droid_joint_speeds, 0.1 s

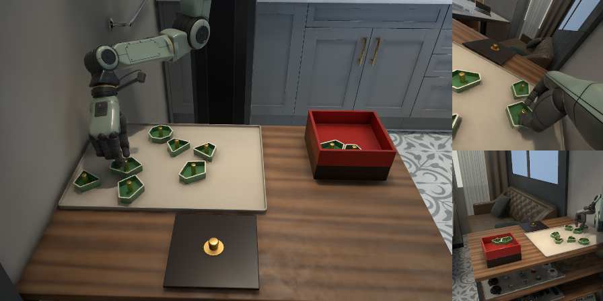R joints 31 10 90 31 -72 -36, 598 -157 54, 4 18 -98, 99 10 6, 10, tips 19 35 148, 20 78 150, 8 52 89, -13 49 80. Torso joints 726. Camera 1348 238 707, -78 -12 -62, -15 99 0

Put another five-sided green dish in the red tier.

[0.02, -0.03, -0.08, 0.06, 0.10, -0.09, 0.93, -0.001, 0.026, 0.000, 0.008, -0.022, 0.001, 0.000, 0.000, 0.000, 0.000, 0.000, 0.000, 0.000]
